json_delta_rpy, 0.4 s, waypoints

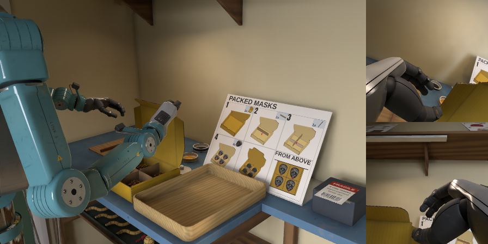R 509 -135 265, 69 64 -34, 61 -25 76, 32, tips 15 23 124, 24 70 126, 6 70 126. L 528 192 208, 30 -86 -42, -94 -33 0, 32, tips 15 -23 124, 24 -70 125, 6 -71 125. Base. Camera -192 -974 571, 64 71 -29, 73 -68 -3

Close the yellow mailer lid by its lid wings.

{"right": {"position": {"x": 17.5, "y": -31.5, "z": -20.0}, "rotation": {"roll": 11.4, "pitch": 19.1, "yaw": 4.4}, "grip": 0.32, "thumb": {"thumb_x": 0.1, "thumb_y": -0.1, "thumb_z": 0.0}, "index": {"index_x": 0.0, "index_y": -0.7, "index_z": -0.2}}, "left": {"position": {"x": 33.8, "y": -20.1, "z": -0.3}, "rotation": {"roll": 0.1, "pitch": 0.0, "yaw": 0.0}, "thumb": {"thumb_x": 0.2, "thumb_y": 0.1, "thumb_z": 0.0}, "index": {"index_x": 0.0, "index_y": -0.1, "index_z": 0.0}, "middle": {"middle_x": 0.0, "middle_y": 0.6, "middle_z": 0.0}}}
